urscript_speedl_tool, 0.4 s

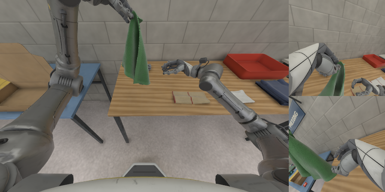R 119 323 485, -94 34 0, -1 -3 100, 30, tips 15 28 134, 25 74 135, 7 74 135, -11 74 131. L -55 76 493, 72 68 12, -1 18 -98, 0, tips 18 -48 132, 20 -64 136, 7 -61 136, -11 -55 131. Base. Head 0 49. Camera 622, 0 75 66, 100 0 0

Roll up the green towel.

speedl(in_tool([0.000, 0.000, 0.000, 0.00, 0.00, 0.00]), a=5) # right
rq_move(181) # right
set_thumb([0.000, 0.000, 0.000]) # right
set_index([0.000, 0.000, 0.000]) # right
set_middle([0.000, 0.000, 0.000]) # right
set_ring([0.000, 0.000, 0.000]) # right
speedl(in_tool([0.000, 0.000, 0.000, 0.00, 0.00, 0.00]), a=5) # left
rq_move(255) # left
set_thumb([0.000, 0.000, 0.000]) # left
set_index([0.000, 0.000, 0.000]) # left
set_middle([0.000, 0.000, 0.000]) # left
set_ring([0.000, 0.000, 0.000]) # left
set_base([0.000, 0.000, 0.000])
set_head([0.00, 0.00])
